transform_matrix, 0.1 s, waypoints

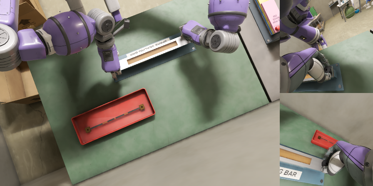R 442 -13 70, -1 1 -100, 97 -26 -1, 20, tips 15 29 124, 24 63 125, 6 64 125, -10 43 56. L 443 307 71, 0 -1 -100, 94 35 0, 20, tips 14 -30 124, 24 -64 125, 5 -65 125, -10 -43 56. Base. Camera 649 -2 933, -8 4 -100, 38 92 1
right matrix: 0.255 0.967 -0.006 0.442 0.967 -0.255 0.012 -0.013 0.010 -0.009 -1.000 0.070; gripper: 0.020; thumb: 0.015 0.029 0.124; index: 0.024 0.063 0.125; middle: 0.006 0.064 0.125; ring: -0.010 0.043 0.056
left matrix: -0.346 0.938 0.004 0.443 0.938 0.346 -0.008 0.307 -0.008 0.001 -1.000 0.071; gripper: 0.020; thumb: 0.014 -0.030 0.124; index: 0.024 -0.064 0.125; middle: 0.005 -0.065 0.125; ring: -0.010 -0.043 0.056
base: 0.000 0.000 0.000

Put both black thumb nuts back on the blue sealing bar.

right matrix: 0.544 0.839 -0.005 0.442 0.839 -0.544 -0.006 -0.012 -0.008 0.000 -1.000 0.071; gripper: 0.006; thumb: 0.018 0.044 0.121; index: 0.023 0.058 0.123; middle: 0.006 0.057 0.122; ring: -0.010 0.042 0.056
left matrix: -0.049 0.999 0.008 0.445 0.999 0.049 -0.004 0.307 -0.004 0.008 -1.000 0.071; gripper: 0.006; thumb: 0.015 -0.040 0.121; index: 0.022 -0.058 0.124; middle: 0.006 -0.059 0.123
